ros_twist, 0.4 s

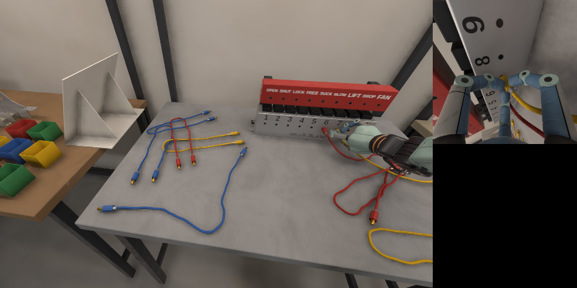R 673 -152 921, 88 24 -40, -47 48 -74, 10, tips 0 -9 128, 14 7 132, -13 8 133. Base. Camera 91 222 1318, 75 11 -66, 14 -99 0

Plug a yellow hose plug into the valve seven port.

twist: {linear: {x: 0.000, y: 0.000, z: 0.000}, angular: {x: 0.00, y: 0.00, z: 0.00}}
gripper: {position: 0.000}
thumb: {thumb_x: 0.000, thumb_y: 0.000, thumb_z: 0.000}
index: {index_x: 0.003, index_y: 0.002, index_z: 0.003}
middle: {middle_x: -0.002, middle_y: 0.002, middle_z: 0.000}
cmd_vel: {linear: {x: 0.000, y: 0.000}, angular: {z: 0.000}}
